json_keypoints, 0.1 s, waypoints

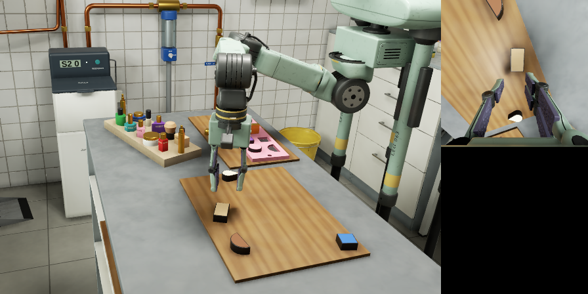R 712 299 74, -1 0 -100, 90 -44 -1, 41. Base. Camera 1038 1103 545, -32 -85 -41, -94 33 5
{"arm": {"points": [713.6, 299.6, 193.7, 684.7, 312.6, 74.0, 739.6, 285.7, 73.4]}, "base": [0.0, 0.0, 0.000]}

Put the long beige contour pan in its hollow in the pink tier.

{"arm": {"points": [723.5, 317.6, 190.2, 694.8, 329.2, 70.3, 751.3, 305.9, 70.1]}, "base": [-0.2, 0.0, 0.000]}
